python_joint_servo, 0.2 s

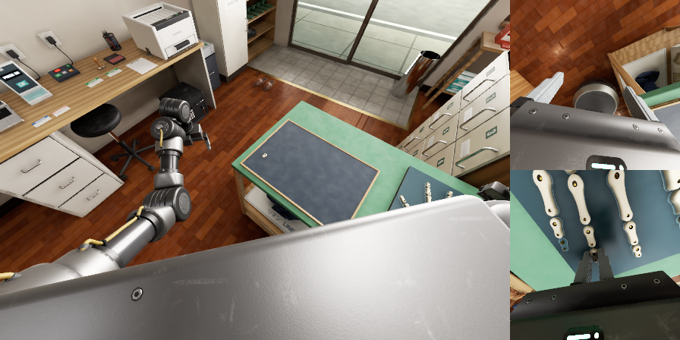R joints 76 89 -137 47 -37 36 132, 150 -859 35, 0 0 -100, 90 43 0, 13. L joints 38 -10 1 74 -20 -113 24, 614 154 70, 0 0 -100, 0 -100 0, 110. Torso joints 762. Base. Camera 116 -14 661, 50 -10 -86, -20 -98 0
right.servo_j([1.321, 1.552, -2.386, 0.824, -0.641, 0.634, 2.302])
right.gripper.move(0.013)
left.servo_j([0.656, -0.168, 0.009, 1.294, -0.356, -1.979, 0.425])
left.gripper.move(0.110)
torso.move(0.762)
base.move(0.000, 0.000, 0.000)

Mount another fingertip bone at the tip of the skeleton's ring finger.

right.servo_j([1.290, 1.542, -2.401, 0.825, -0.585, 0.648, 2.345])
right.gripper.move(0.000)
